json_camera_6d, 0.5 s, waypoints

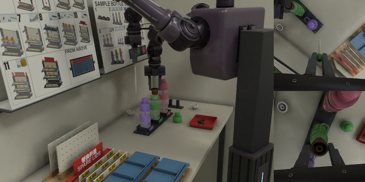R 98 -18 1567, 3 96 28, 100 -2 -2, 40. L -10 -148 1360, 2 96 28, 19 27 -94, 11. Base. Camera 632, -3 -96 -28
{"right": {"position": [0.098, -0.018, 1.567], "rotation": [0.010, -0.284, 0.959, 1.000, -0.022, -0.017], "gripper": 0.040}, "left": {"position": [-0.010, -0.148, 1.360], "rotation": [0.982, -0.076, 0.174, 0.188, 0.270, -0.944], "gripper": 0.011}, "base": [0.000, 0.000, 0.000]}

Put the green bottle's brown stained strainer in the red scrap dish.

{"right": {"position": [0.168, -0.017, 1.556], "rotation": [0.001, -0.283, 0.959, 1.000, -0.026, -0.008], "gripper": 0.035}, "left": {"position": [-0.010, -0.147, 1.360], "rotation": [0.984, -0.071, 0.165, 0.179, 0.271, -0.946], "gripper": 0.008}, "base": [0.000, 0.000, 0.000]}
